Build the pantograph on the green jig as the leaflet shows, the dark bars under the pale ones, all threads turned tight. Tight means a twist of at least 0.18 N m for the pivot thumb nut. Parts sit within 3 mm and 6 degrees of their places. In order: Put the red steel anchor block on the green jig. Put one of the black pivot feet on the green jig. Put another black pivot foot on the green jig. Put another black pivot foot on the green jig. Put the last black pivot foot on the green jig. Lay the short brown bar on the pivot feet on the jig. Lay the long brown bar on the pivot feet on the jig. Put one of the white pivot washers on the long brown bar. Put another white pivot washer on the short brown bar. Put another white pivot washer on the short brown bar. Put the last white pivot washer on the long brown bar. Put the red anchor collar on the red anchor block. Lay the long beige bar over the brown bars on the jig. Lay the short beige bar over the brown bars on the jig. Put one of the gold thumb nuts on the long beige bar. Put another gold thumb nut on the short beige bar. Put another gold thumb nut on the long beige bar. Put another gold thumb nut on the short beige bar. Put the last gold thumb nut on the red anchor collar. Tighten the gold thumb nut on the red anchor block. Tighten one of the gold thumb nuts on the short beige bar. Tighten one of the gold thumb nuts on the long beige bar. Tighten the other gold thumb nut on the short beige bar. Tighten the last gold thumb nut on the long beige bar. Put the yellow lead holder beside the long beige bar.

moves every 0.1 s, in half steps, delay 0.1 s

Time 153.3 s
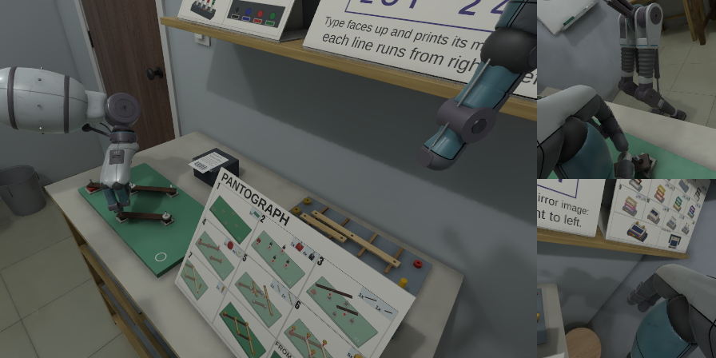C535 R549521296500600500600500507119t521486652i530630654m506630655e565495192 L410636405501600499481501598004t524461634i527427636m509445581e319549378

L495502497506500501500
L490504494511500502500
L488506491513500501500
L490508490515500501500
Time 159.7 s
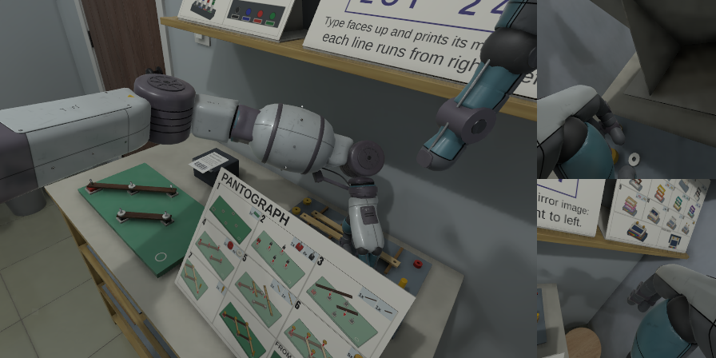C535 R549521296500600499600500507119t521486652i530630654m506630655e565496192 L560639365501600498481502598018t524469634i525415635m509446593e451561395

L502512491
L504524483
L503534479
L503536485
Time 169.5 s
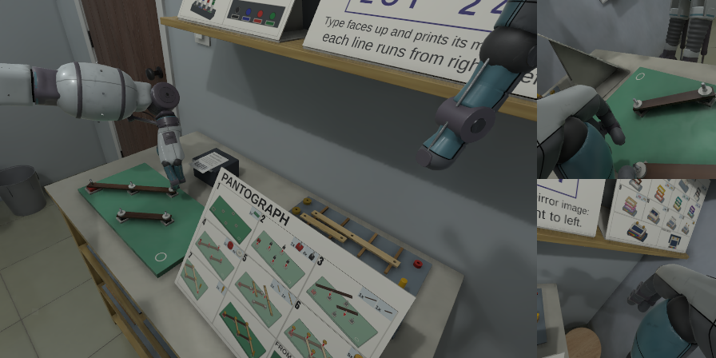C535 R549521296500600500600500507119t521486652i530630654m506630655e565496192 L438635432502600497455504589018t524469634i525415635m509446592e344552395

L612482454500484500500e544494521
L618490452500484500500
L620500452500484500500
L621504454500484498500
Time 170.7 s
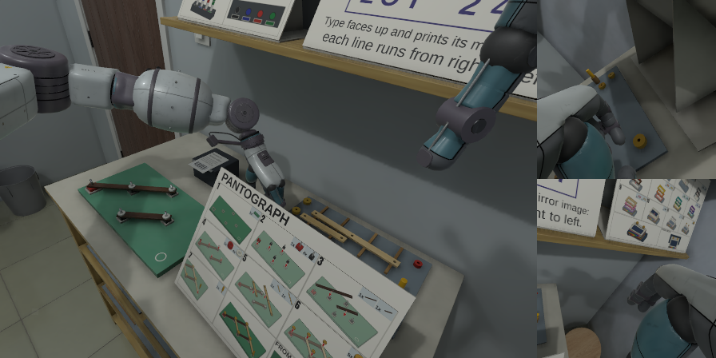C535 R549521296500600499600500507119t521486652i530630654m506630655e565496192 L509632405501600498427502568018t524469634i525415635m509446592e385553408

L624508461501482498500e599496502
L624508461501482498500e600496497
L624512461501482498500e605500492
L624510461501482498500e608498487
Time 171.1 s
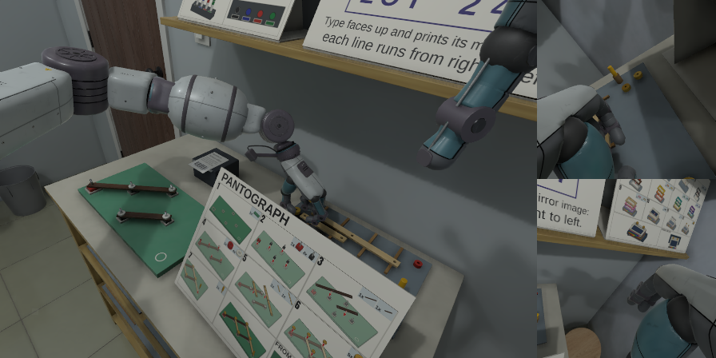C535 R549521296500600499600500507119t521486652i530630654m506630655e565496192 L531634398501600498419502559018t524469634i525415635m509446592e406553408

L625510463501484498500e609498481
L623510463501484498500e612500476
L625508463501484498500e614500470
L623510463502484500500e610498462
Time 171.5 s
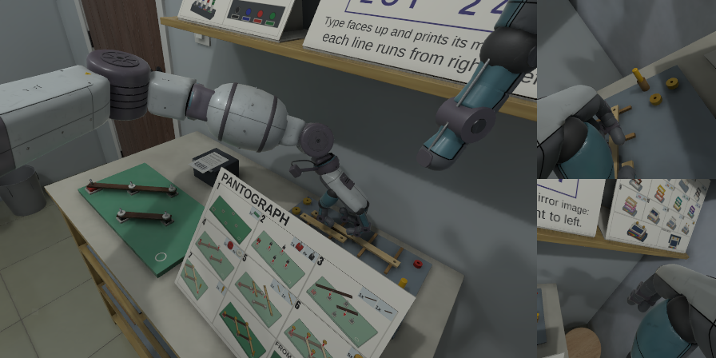C535 R549521296500600499600500507119t521486652i530630654m506630655e565496192 L560636389501600498412502548018t524469634i525415635m509446592e429553404

L625508463503484497500e611500456
L623508465503486497500e612506450
L617510465501488498500e608510444
L608508469501488498500
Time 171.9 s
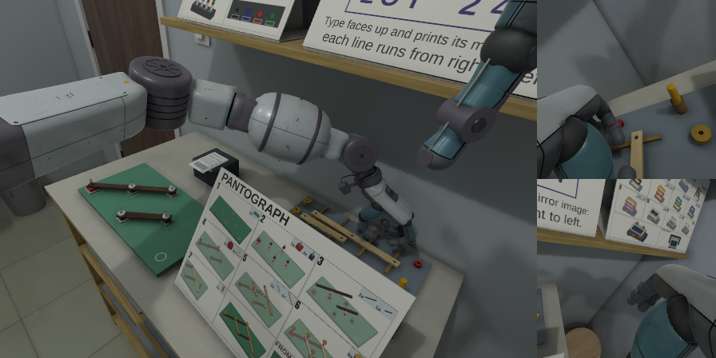C535 R549521296500600499600500507119t521486652i530630654m506630655e565496192 L585637381501600498408502539018t524469634i525415635m509446592e452553395

L585506476503490497500
L556506485
L527502494
L508500500
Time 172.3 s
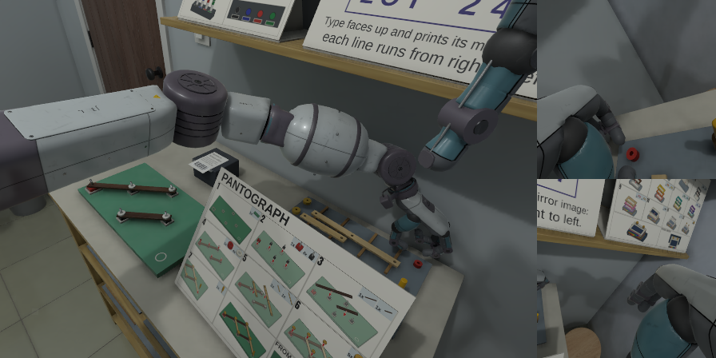C535 R549521296500600499600500507119t521486652i530630654m506630655e565496192 L603639376502600499406502533018t524469634i525415635m509446592e469556385

hold
L500500502500498500500
hold
hold
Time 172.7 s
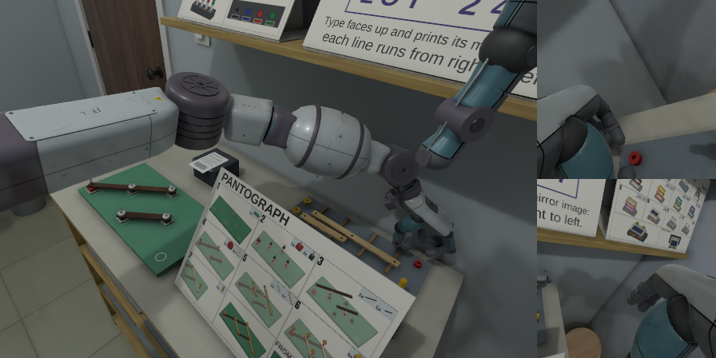C535 R549521296500600499600500507119t521486652i530630654m506630655e565496192 L604638376502600499405502532018t524469634i525415635m509446592e470556385

hold
hold
L507512496
L517526492
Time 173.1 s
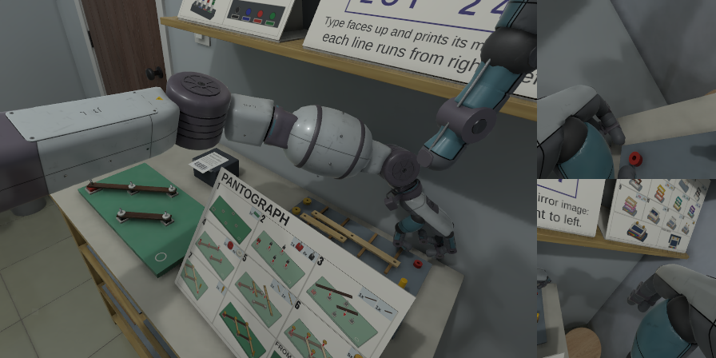C535 R549521296500600500600500507119t521486652i530630654m506630655e565496192 L604639376502600499405502532018t524469634i525415635m509446592e470556384

L520538489
L517538494
L509536496e515518486
L504530499
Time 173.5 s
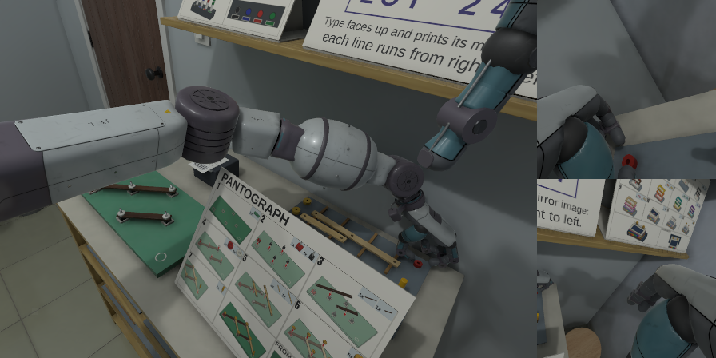C535 R549521296500600499600500507119t521486652i530630654m506630655e565496192 L607645374502600499405502532018t524469634i525415635m509446592e474561381

L500522500
L500516500
hold
L500504500
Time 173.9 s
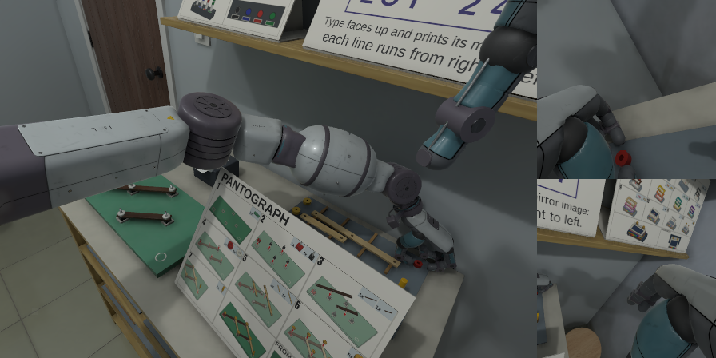C535 R549521296500600500600500507119t521486652i530630654m506630655e565496192 L608650374502600499405502532018t524469634i525415635m509446592e475564379

hold
Lt501499499
Lt500498500i500502500
Lt501495500i501505500
Lt500495500i501505500
Li501505500
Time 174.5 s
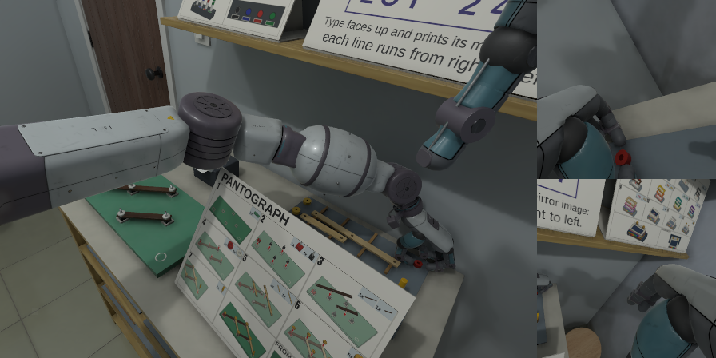C535 R549521296500600500600500507119t521486652i530630654m506630655e565496192 L608650374502600499405502532014t524467634i526419635m509446592e475564379

Li500505500
Lt500498500i500505500
Lt500498500i500505500
Lt500497500i501505500
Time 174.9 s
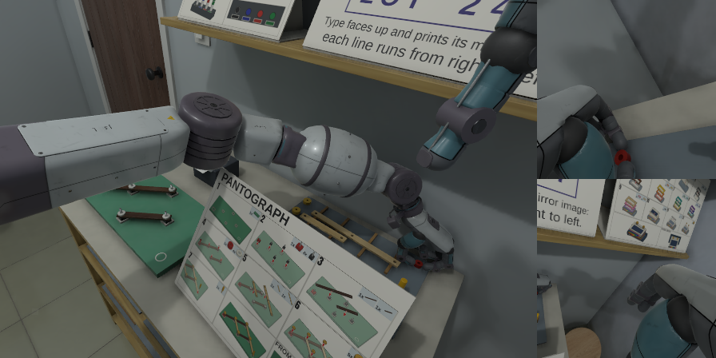C535 R549521296500600500600500507119t521486652i530630654m506630655e565496192 L608650374502600499405502532007t524463633i526425635m509446592e475564379

Lt500497500i501505500
Lt500500499i500501499
Lt500498498i500503498m500500497
Lm500501496
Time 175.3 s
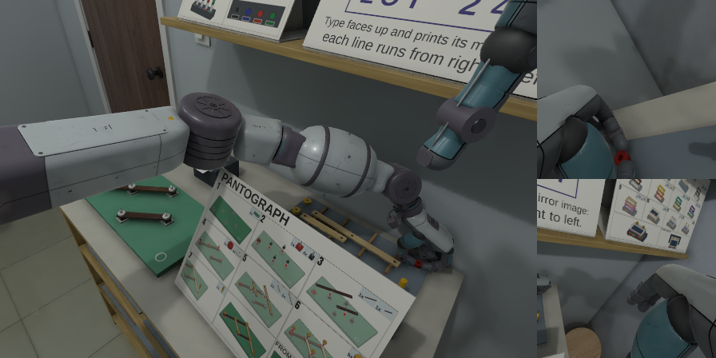C535 R549521296500600500600500507119t521486652i530630654m506630655e565496192 L608650374502600499405502532006t524462633i527427636m509446592e475564379

Lt501496499i501504499m500500496
Lm500500496
Lm500500496
Lm500500496
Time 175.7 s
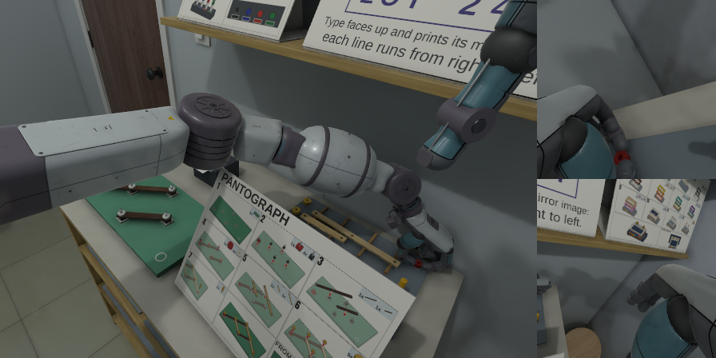C535 R549521296500600500600500507119t521486652i530630654m506630655e565496192 L608650374502600499405502532005t524462633i527427636m509446587e475564379

hold
L500500500i500504498m500500497
L498488500
L493472504i500503498m500499498
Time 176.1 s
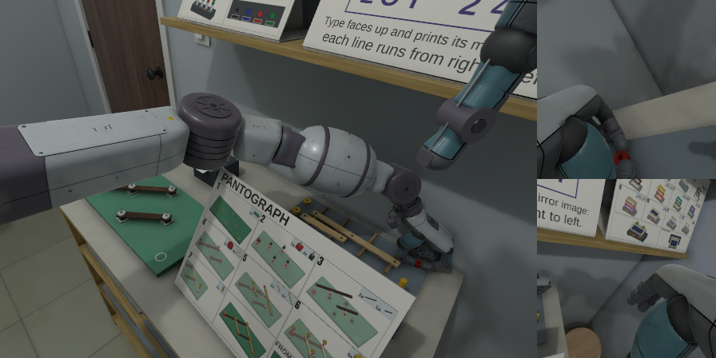C535 R549521296500600500600500507119t521486652i530630654m506630655e565496192 L608650374502600499405502532004t524462633i527427636m509446583e475564379

L472460513t500498500m500499500
L444460525i501503499m500500501e445460548
L411464539m500500502e418456564
L390464548m500500502e393456570
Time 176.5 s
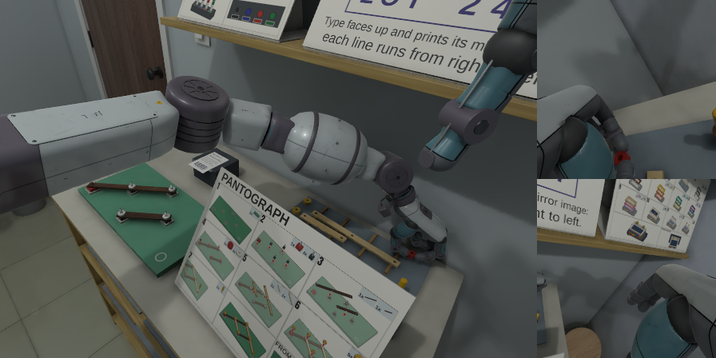C535 R549521296500600500600500507119t521486652i530630654m506630655e565496192 L600642377502600500405502532005t524462633i527427636m509445582e469558385

L379468553t500497499m500500502e384466568
L376474551i500503498m500500501e378472559
L376480549t500495499i500504498m500500499e380480550
L376478549t501495499m500500498e378482542
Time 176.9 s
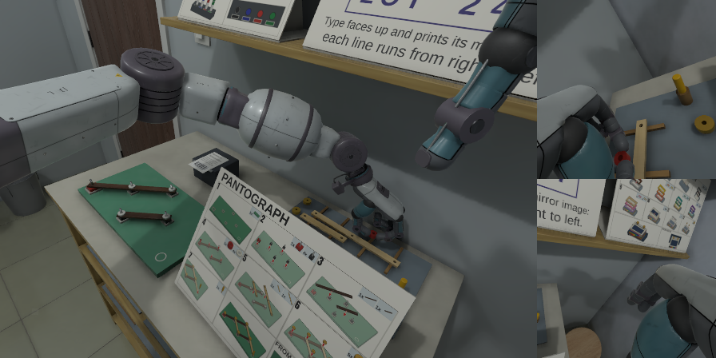C535 R549521296500600500600500507119t521486652i530630654m506630655e565496192 L575637388503600500405503532005t524462633i527428636m509445584e445550399

L373482546m500500498e381488536
L373484546i501505498m500500498e377490528
L373486546e373496521
L373486546e378496514
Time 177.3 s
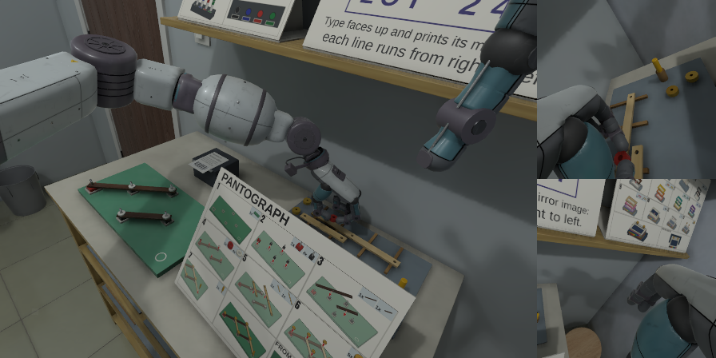C535 R549521296500600500600500507119t521486652i530630654m506630655e565496192 L550633397503600500405503532004t524461634i527427636m509445582e420547406

L370488542e379498507
L370488540e375500500
L369490538e375508494
L371490538e378506487
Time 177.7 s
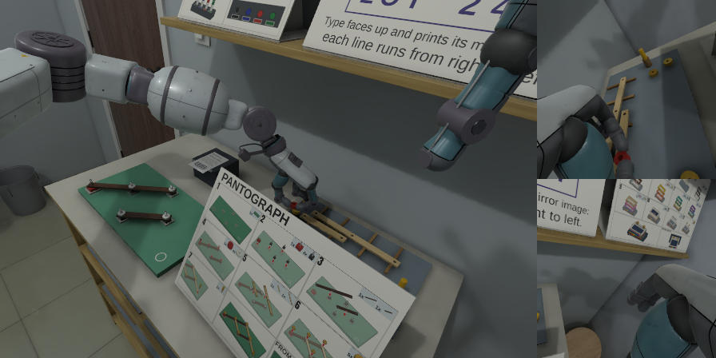C535 R549521296500600500600500507119t521486652i530630654m506630655e565496192 L524630406503600500405503532004t524461634i527427636m509445581e393546408

L368496534e381508480
L368494534
L368496534
L368500533
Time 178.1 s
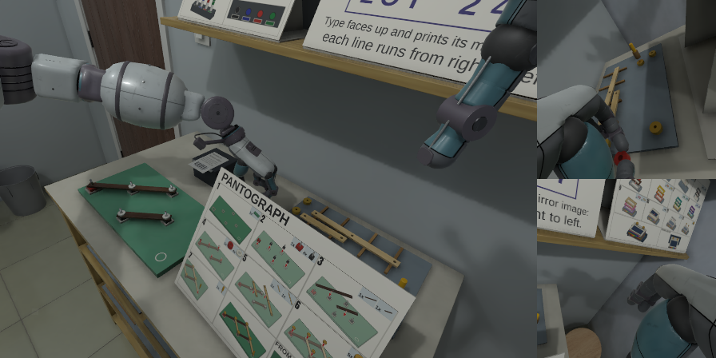C535 R549521296500600500600500507119t521486652i530630654m506630655e565495192 L497629413503600500405503532004t524461634i527427636m509445581e368548404

L368498533
L367500531
L367502529
L367502529e407510445
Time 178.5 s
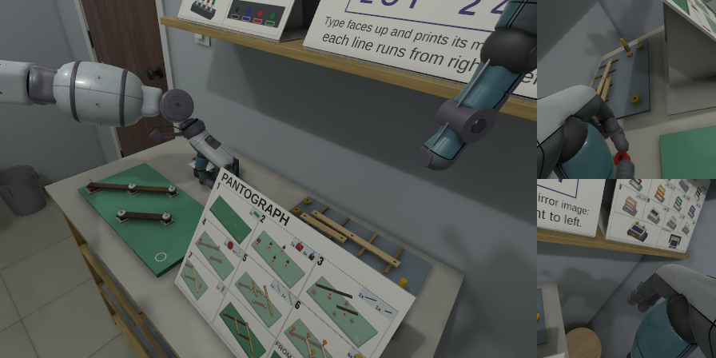C535 R549521296500600500600500507119t521486652i530630654m506630655e565495192 L470629419503600500405503532004t524461634i527427636m509445581e344550395

L367504529e413514442
L365506529e418518439
L367504529e424514439
L367506529e431512440
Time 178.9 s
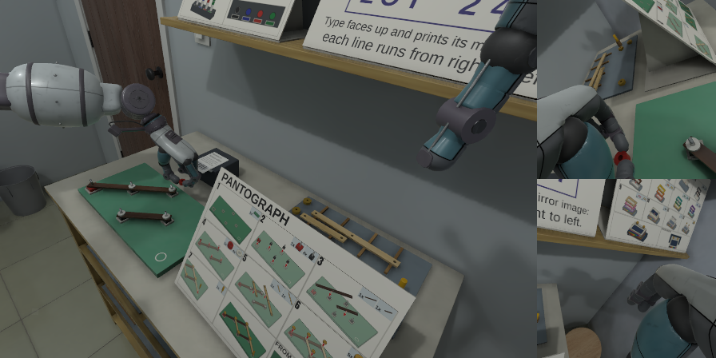C535 R549521296500600500600500507119t521486652i530630654m506630655e565496192 L443629425503600500405503532004t524461634i527427636m509445581e325552383

L367508527496500501500e437510443
L367510527e444510443
L367510527499500502500e448510444
L367510527e453508447
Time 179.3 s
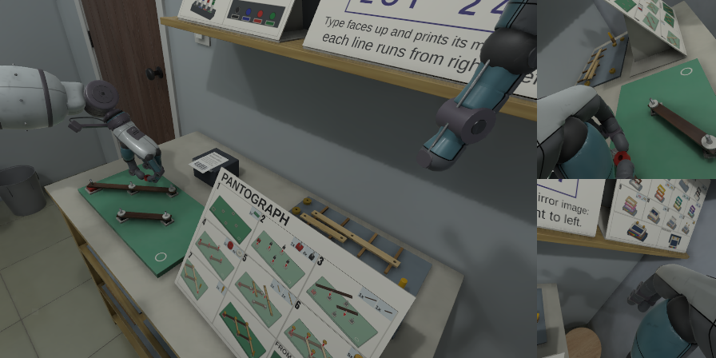C535 R549521296500600500600500507119t521486652i530630654m506630655e565496192 L416631430504600499405504532004t524461634i527427636m509445581e311555371

L366510525e460508452
L367510527e465508457
L372512525e473506463
L384512523e479504470
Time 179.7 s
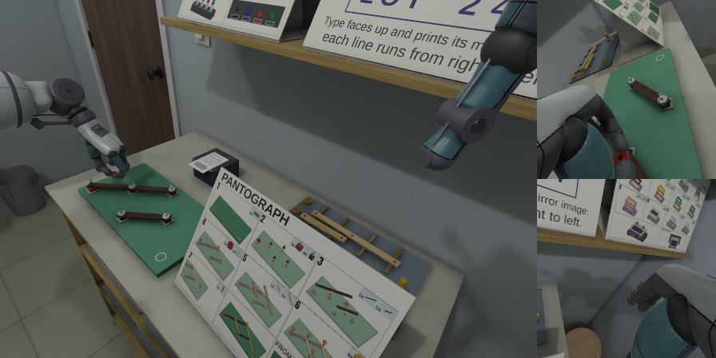C535 R549521296500600500600500507119t521486652i530630654m506630655e565496192 L392633434503600499405503532004t524461634i527427636m509445581e303557360

L410510519e485504479
L438506514
L469502507
L488500503t501497499i501504498
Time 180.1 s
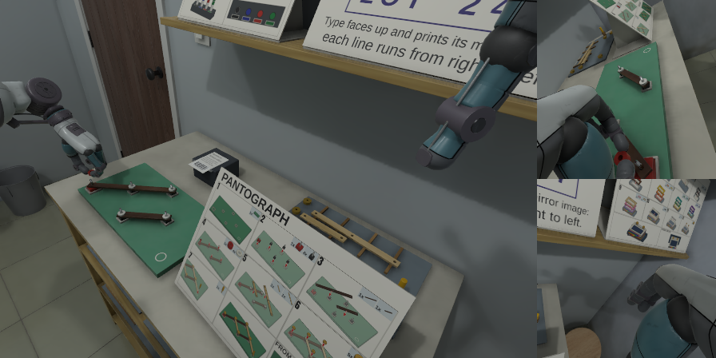C535 R549521296500600500600500507119t521486652i530630654m506630655e565496192 L372635438503600499405503532004t524461634i527428636m509445581e299558355

Lm500500502
hold
Lm500500503
L501502496499500502500
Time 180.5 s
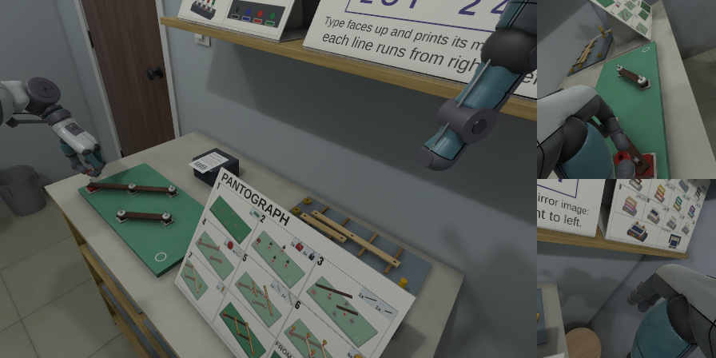C535 R549521296500600500600500507119t521486652i530630654m506630655e565496192 L372635438502600499405503532004t525461634i527428636m509445583e299558355

L502506491497500505500
L503510487497500507500
L501512487499500506500
L500514492502500508500
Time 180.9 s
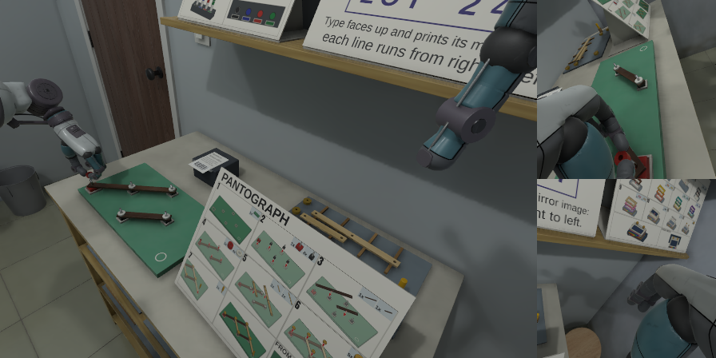C535 R549521296500600499600500507119t521486652i530630654m506630655e565496192 L372636436499600497405500532004t525461634i527428636m509445585e299557355

L501514498502500510500
L504514499502500508500
L504514499
L500512500
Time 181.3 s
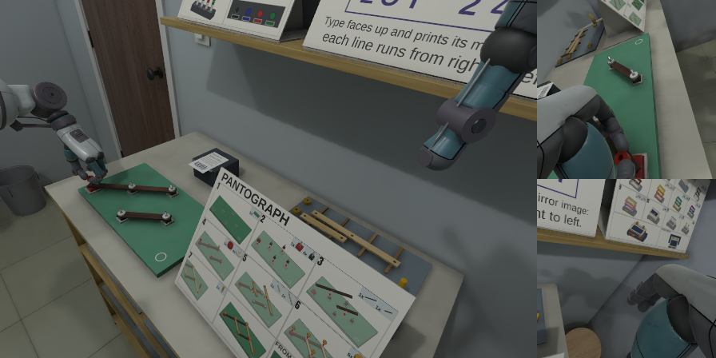C535 R549521296500600500600500507119t521486652i530630654m506630655e565496192 L372639436494600498405494532004t525461634i527428636m509445585e299556356

L500510500
L498512500499500494500
L498514500497500486500
L497512503494500483500
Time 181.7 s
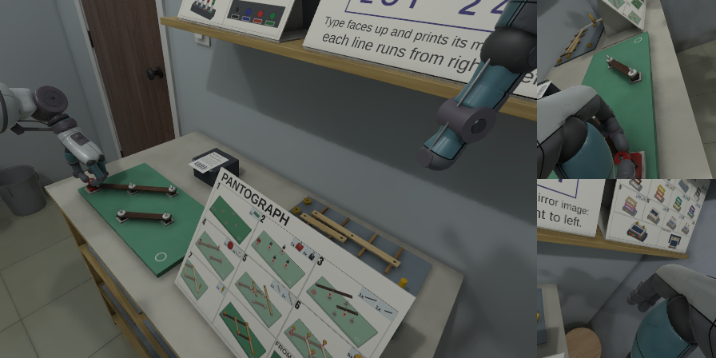C535 R549521296500600500600500507119t521486652i530630654m506630655e565496192 L372642436496600498405497532004t525461634i527428636m509445585e300556356

L497506503494500485500
L496504501498500490500
hold
hold
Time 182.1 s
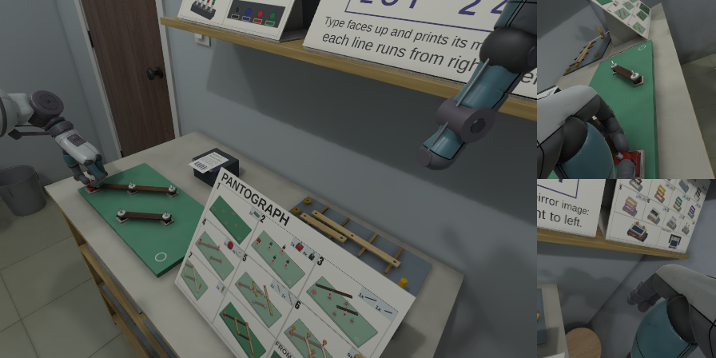C535 R549521296500600500600500507119t521486652i530630654m506630655e565496192 L372643436505600495405507532004t525461634i527428636m509445585e300559356

L500500500
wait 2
Lt500499500i500502499
Lt500501500i500501500
Li500499500
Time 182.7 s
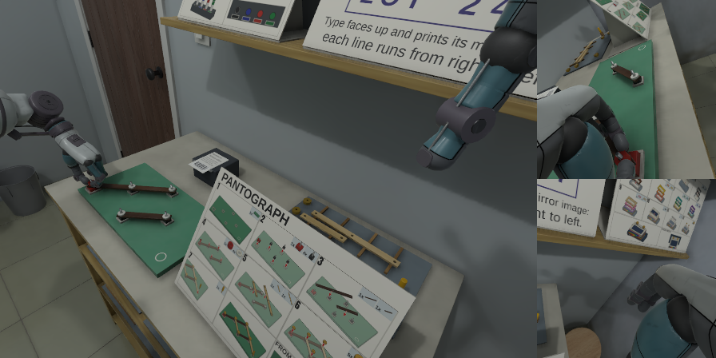C535 R549521296500600500600500507119t521486652i530630654m506630655e565496192 L372643436505600495405506532005t525462634i527428636m509445585e300559356

hold
Lt500501500i500498500
hold
Lt500505500i499495500
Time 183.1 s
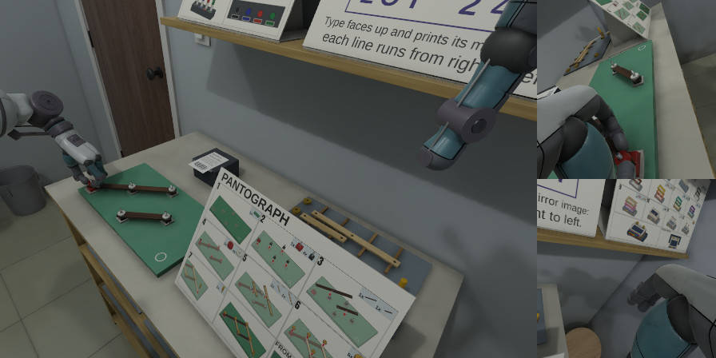C535 R549521296500600500600500507119t521486652i530630654m506630655e565496192 L372643436505600495405506532007t524463634i527426636m509445585e300559356

Lt500507500i499490499m500500504
Lt500507501i499491499m500500506
Lt500502499m500500506
Lt500499499m500500504
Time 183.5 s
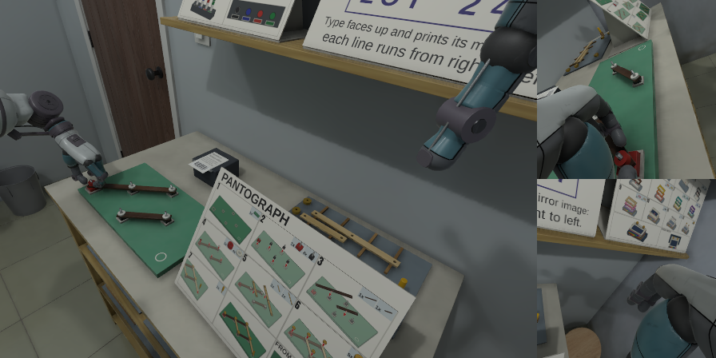C535 R549521296500600500600500507119t521486652i530630654m506630655e565496192 L372643436505600495405506532018t524470634i526417636m509445588e300559356

hold
L500490500
L500474500
L512460499
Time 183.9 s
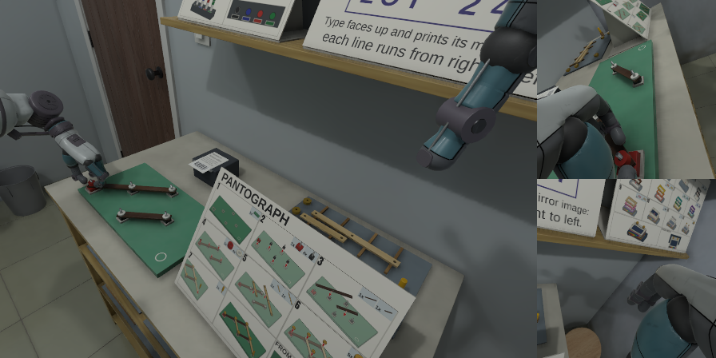C535 R549521296500600499600500507119t521486652i530630654m506630655e565496192 L372642436505600495405506532018t524469633i526415636m509445592e300559356

L532456497m500500501
L563462496498498500500e507498515
L595472494
L619482493500496500500
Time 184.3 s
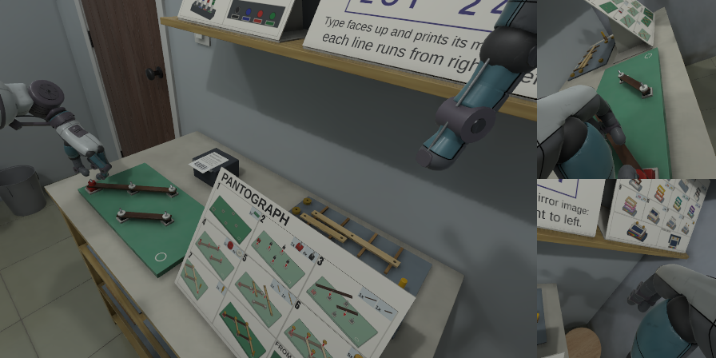C535 R549521296500600500600500507119t521486652i530630654m506630655e565496192 L378634435505600495405506531018t524469633i526415636m509446593e300558356

L631490490
L631496488500496500500
L630498486500496498500e544496549
L630498484501496498500e547498551
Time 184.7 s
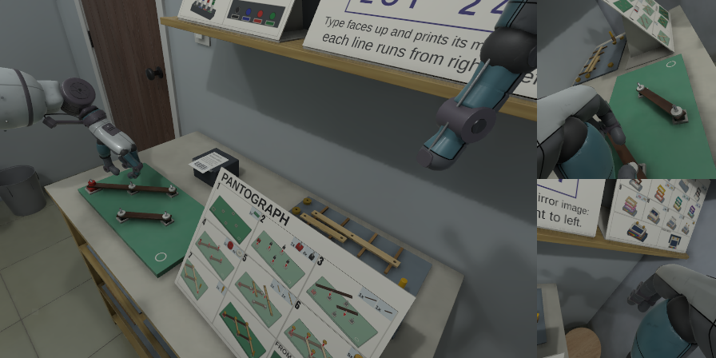C535 R549521296500600499600500507119t521486652i530630654m506630655e565496192 L404632433504600495405505529018t524469633i526415636m509445593e307555366

L632498484501496498500e551492554
L632494484501496498500e558490556
L629492482500496498500
L629486481502494500500
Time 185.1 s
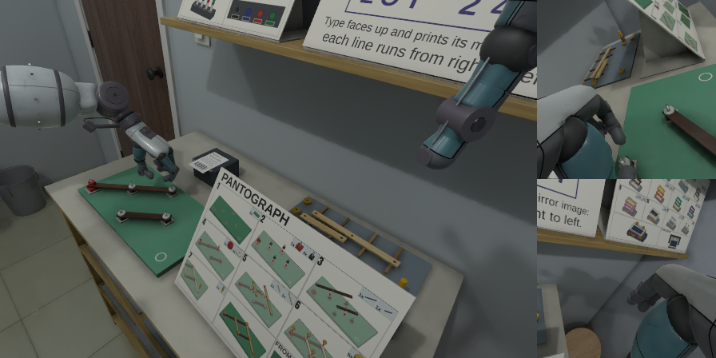C535 R549521296500600499600500507119t521486652i530630654m506630655e565496192 L431631430504600495404506526018t524469633i526415636m509445593e318554377

L630482478502494500500
L630478476501494498500
L628476475501494498500
L625472473501492498500
